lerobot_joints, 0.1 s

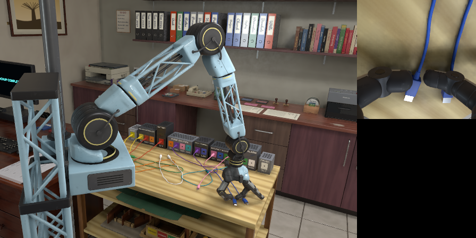R joints -6 50 -4 113 9 15 1, 658 33 808, 4 -1 -100, 99 -10 4, 12, tips 0 -17 152, 30 125 156, 0 19 160, -30 124 158. Torso joints 584. Base. Camera -9 -986 1565, 33 89 -31, 94 -34 4
{"j1.pos": -6.3, "j2.pos": 50.2, "j3.pos": -3.6, "j4.pos": 112.7, "j5.pos": 8.9, "j6.pos": 14.9, "j7.pos": 1.5, "grip.pos": 8, "thumb_x.pos": 0.0, "thumb_y.pos": -16.8, "thumb_z.pos": 151.8, "index_x.pos": 30.3, "index_y.pos": 125.0, "index_z.pos": 156.4, "middle_x.pos": 0.0, "middle_y.pos": 18.6, "middle_z.pos": 159.8, "ring_x.pos": -30.3, "ring_y.pos": 123.7, "ring_z.pos": 157.9, "t1.pos": 584.4, "forward.pos": 0.0, "left.pos": 0.0, "turn_left.pos": 0.0}

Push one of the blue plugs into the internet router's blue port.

{"j1.pos": -6.0, "j2.pos": 50.1, "j3.pos": -3.3, "j4.pos": 112.8, "j5.pos": 8.9, "j6.pos": 14.7, "j7.pos": 1.3, "grip.pos": 11, "thumb_x.pos": 0.0, "thumb_y.pos": -22.8, "thumb_z.pos": 157.8, "index_x.pos": 30.3, "index_y.pos": 124.0, "index_z.pos": 157.4, "middle_x.pos": 0.0, "middle_y.pos": 16.6, "middle_z.pos": 158.8, "ring_x.pos": -30.3, "ring_y.pos": 124.6, "ring_z.pos": 156.9, "t1.pos": 583.7, "forward.pos": 0.2, "left.pos": 0.0, "turn_left.pos": 0.0}
